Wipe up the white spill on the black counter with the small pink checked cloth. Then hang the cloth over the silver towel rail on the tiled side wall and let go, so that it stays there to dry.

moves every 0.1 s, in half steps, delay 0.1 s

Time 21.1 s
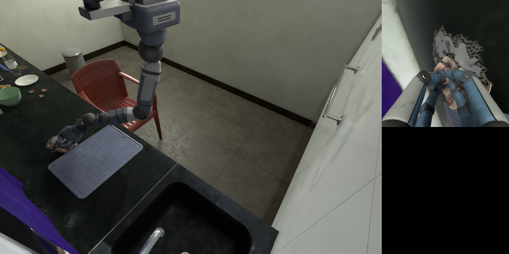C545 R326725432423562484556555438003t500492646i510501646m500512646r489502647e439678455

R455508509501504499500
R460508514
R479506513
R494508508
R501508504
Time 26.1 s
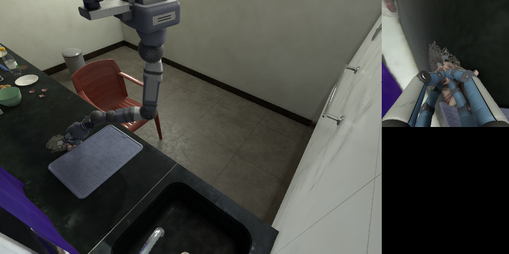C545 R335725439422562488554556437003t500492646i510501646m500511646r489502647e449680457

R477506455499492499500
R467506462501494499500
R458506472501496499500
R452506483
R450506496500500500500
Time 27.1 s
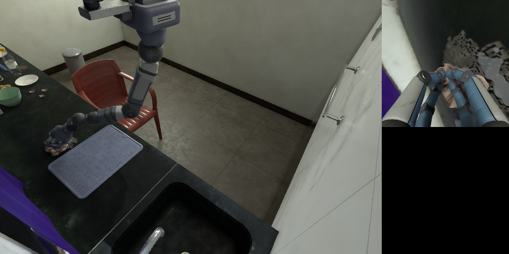C545 R314725435423562488554555436004t500492646i510501646m500512646r489502647e427674453

R493506552501510501500
R506508557503510500500
R520508551501510499500
R531506548501508499500
R541508541501508499500
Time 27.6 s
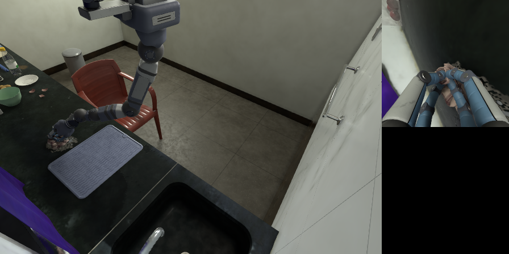C545 R315725448422562494548555432004t500492646i510501646m500512646r489502647e430676457

R547508530
R554506517
R557506506
R557508491501498499500
R551506477501494499500
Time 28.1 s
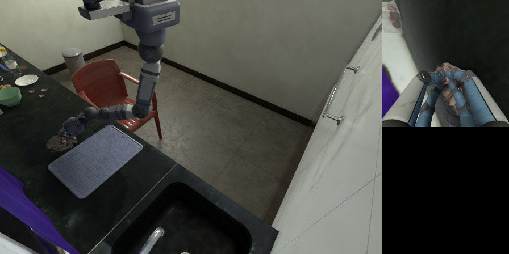C545 R327725452421562496547555431003t500492646i510501646m500512646r489502647e443679458

R544506467500492497500
R532508456499490499500
R518508450500488500500
R506506449501488499500
R490506451501490499500
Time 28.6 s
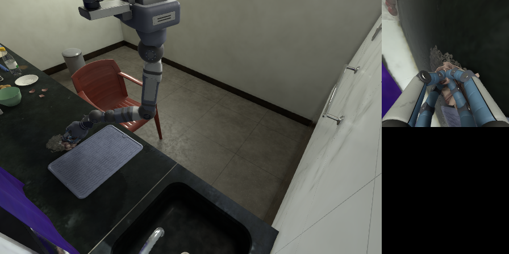C545 R333725439422562488554555436003t500492646i510501646m500511646r489502647e448680457

R477506455499492499500
R466506466499494499500
R456506482
R453506496501500499500
R456506510501504499500
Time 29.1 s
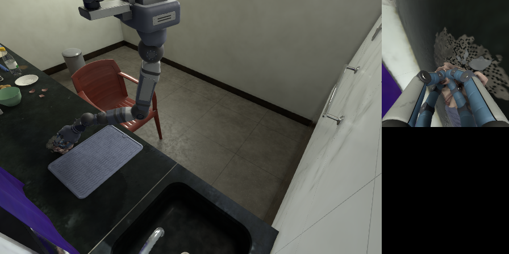C545 R323725434423562485556555438003t500492646i510501646m500512646r489502647e437678454

R466506514
hold
R497506506501502501500
hold
hold
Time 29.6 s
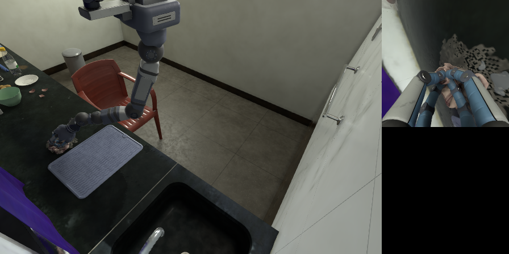C545 R319725435422562487554555437004t500492646i510501646m500512646r489502647e433676454

R500506523501504499500
R499506544501508499500
R504508555500510500500
R511508554500510500500
R520506548501510499500
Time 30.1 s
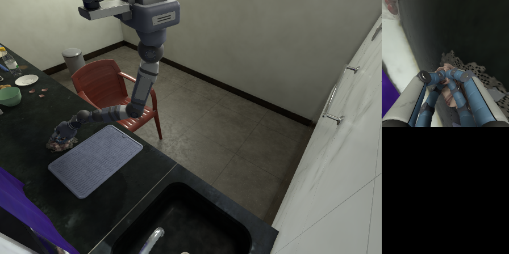C545 R319725445422562492550555433004t500492646i510501646m500512646r489502647e434677456

R526506542501508499500
R531508540501508499500
R533508538501508499500
R534508534501508499500
R537508534501506499500
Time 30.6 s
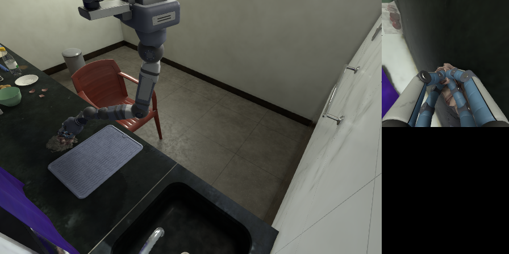C545 R325725454421562497545555430004t500492646i510501646m500512646r489502647e441679458

R541508527501506499500
R545506520
R547506504
R547508493501498499500
R541508479501494499500
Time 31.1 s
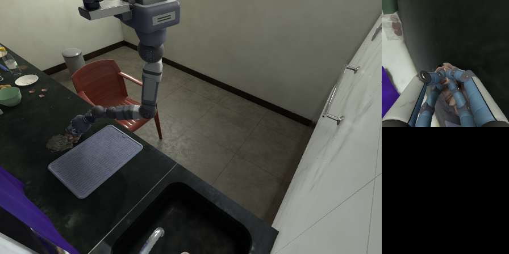C545 R335725458421562499544555429003t500492646i510501646m500511646r489502647e451681459

R534506469500492497500
R521506462500490497500
R506506458501490499500
R491506460500492500500
R479506465499492499500
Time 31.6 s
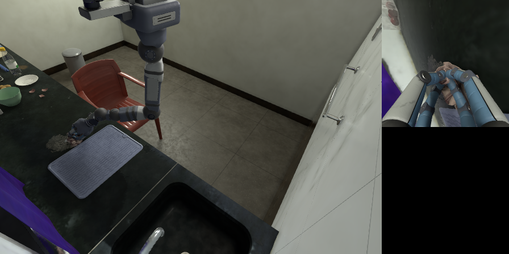C545 R338725448422562494549555433003t500492646i510501646m500511646r489502647e453681458

R469506477
R463506489
R462506504500502500500
R465506518500504500500
R475506531501508499500
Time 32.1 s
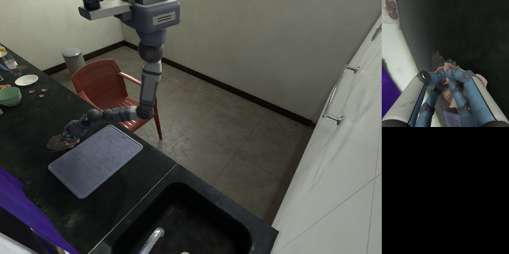C545 R328725447422562492550555433004t500492646i510501646m500512646r489502647e444679457

R487506538501510499500
R501506541501508499500
R516506541503508500500
R530506532503508500500
R540508523
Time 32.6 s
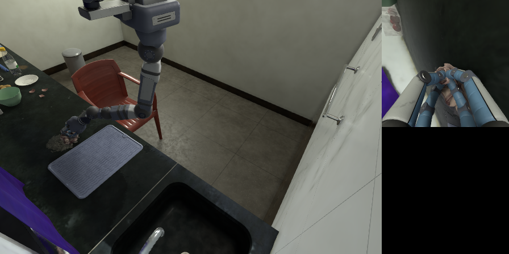C545 R329725456421562499544555430004t500492646i510501646m500512646r489502647e445680458

R545508508
R545506494499498499500
R540506477499494499500
R527506467501492499500
R511506460501490499500
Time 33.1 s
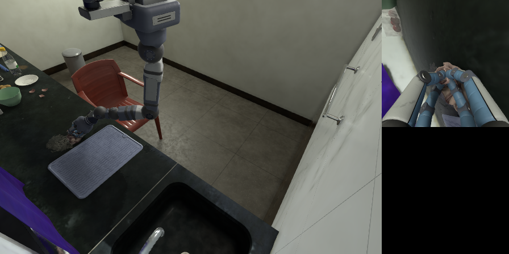C545 R337725454421562497546555431003t500492646i510501646m500511646r489502647e453681458

R496506459501490499500
R482506468
R469506475499496499500
R465506479499496499500
R463506477500496500500
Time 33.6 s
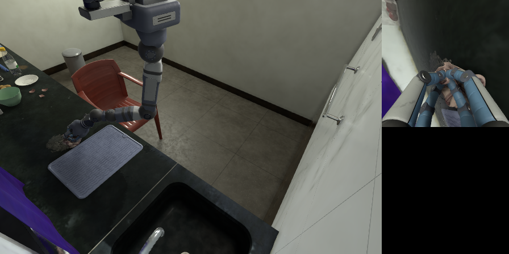C545 R331725446422562492551555433003t500492646i510501646m500511646r489502647e447680457

R467506470501494499500
R472506469501494499500
R483506477
R496506490500498500500
hold
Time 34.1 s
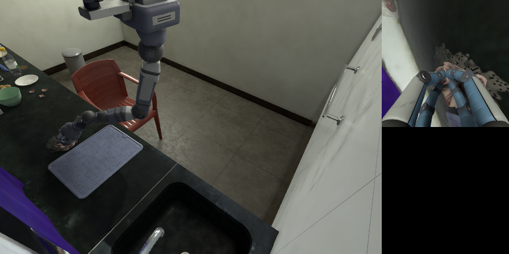C545 R325725440422562489553555436003t500492646i510501646m500511646r489502647e440679456

hold
R506482494497502500500
R510454493496504499500
R511428491493504499500t500527480i464499471m500465472r540498468
R511412491490504499500t500522485i471499479m500472480r533498476
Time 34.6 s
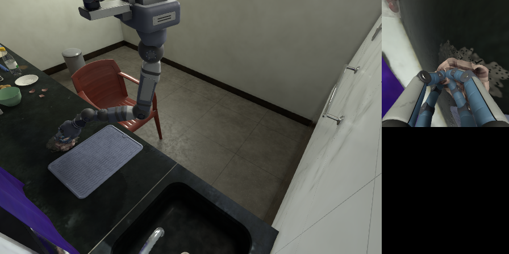C545 R327716439423562489552553433004t500492646i510501646m500512646r489502647e442679456

R514408486490504499500t500520487i473499481m500474482r531498479
R518412476489504497500t500523484i469499477m500470478r534498474
R523418460484504499500t500526481i466499473m500467474r538498470
R530428445480502497500t500528479i463499469m500464471r541498466
R537444429477500494500t500529478i462499467m500462469r542498464
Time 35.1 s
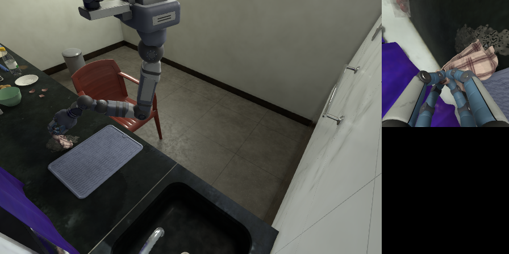C545 R333693430423562483551542425004t500492646i510501646m500512646r489502647e442679454

R538456419476500493500
R542466412476498493500
R544472411477496492500t500527480i464499471m500465472r540498468
R548476412479496490500t500523484i470499477m500470478r534498474
R552478411479496490500t500526482i466499474m500467475r538498471
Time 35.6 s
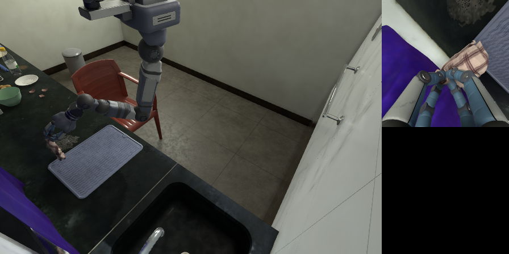C545 R344684408429562469554521419004t500492646i510501646m500512646r489502647e442679450

R556482412479494490500t500525483i467499475m500468476r537498472
R559484412482492490500t500519487i474499482m500475483r529498480
R562486415483492489500t500518489i477499485m500477486r527498483
R563488416483492489500t500516490i479499486m500479487r525498484
R563490419483492489500t500516491i480499487m500481488r524498485
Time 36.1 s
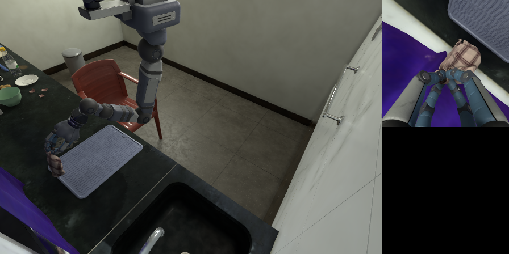C545 R362679383438562452561500421004t500492647i510501646m500512646r489502647e444679446

R561490422486492489500t500518489i476499484m500477485r527498482
R551492438487494490500t500517490i478499486m500478487r526498484
R537494455491496492500t500518488i476499484m500477485r528498482
R523498474496496496500t500517489i478499485m500478486r526498483
Rt500515491i480499488m500481489r523498486
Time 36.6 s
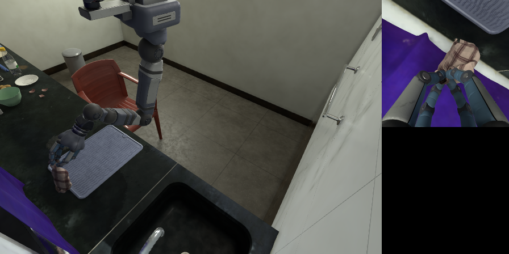C545 R372678370444562445564489424004t500492647i510501646m500512646r489502647e445678443

hold
hold
hold
hold
hold
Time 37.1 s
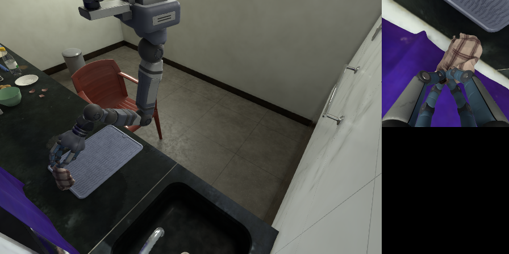C545 R372678370445562444564489424005t500491647i510501646m500512646r488502647e445678443

hold
hold
B499500502
B498502509
B497505518
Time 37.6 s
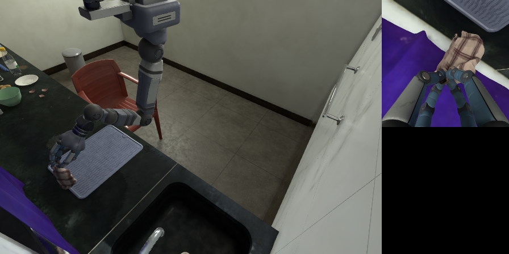C545 R373678369445562444565489425005t500491647i510501646m500512646r488502647e446678443

B495507528
B493509537
B492511545
B490513553
B489515560
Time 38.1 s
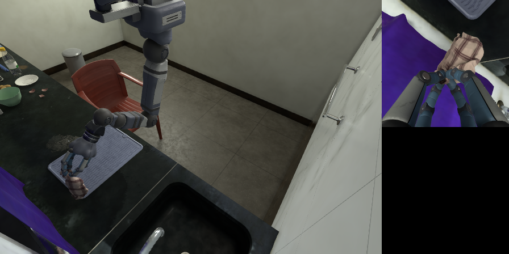C545 R397678355456562435577489437005t500491647i510501646m500512646r488502647e455678440

B487517566
B486518571
B485519575
B485519578
B485519580
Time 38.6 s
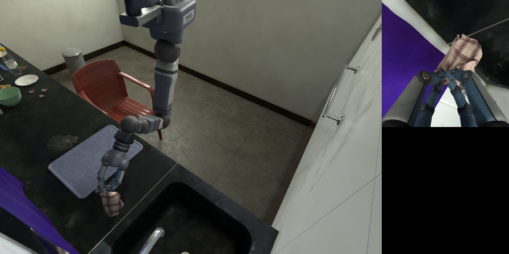C545 R436678343473562426590489458005t500491647i510501646m500512646r488502647e472678439

B484519581
B484520581
B485520579
B485519577
B486517573
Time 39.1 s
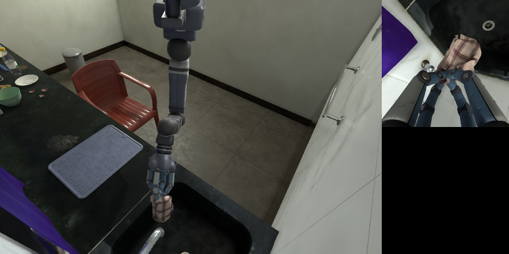C545 R490678341498562422599489489005t500492647i510501646m500512646r488502647e491678444

B487516567
B488515561
B490514555
B491512548
B493510539
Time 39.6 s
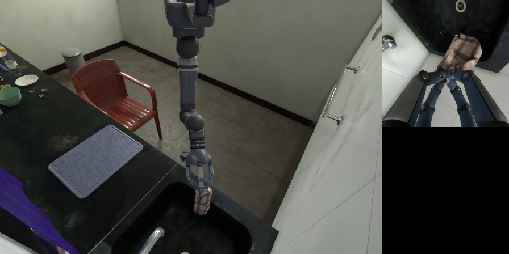C545 R522678349514562423599489509005t500492647i510501646m500512646r488502647e504678451

B494508530
B496505521
B498503512
hold
hold
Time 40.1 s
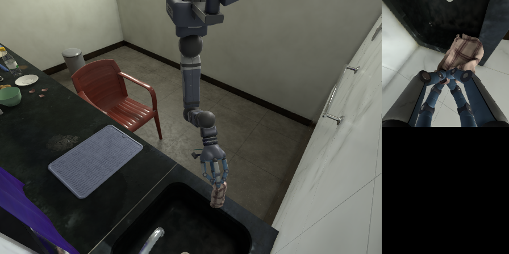C545 R532678353519562424598489516005t500492647i510501646m500512646r488502647e507678454

hold
hold
hold
hold
hold
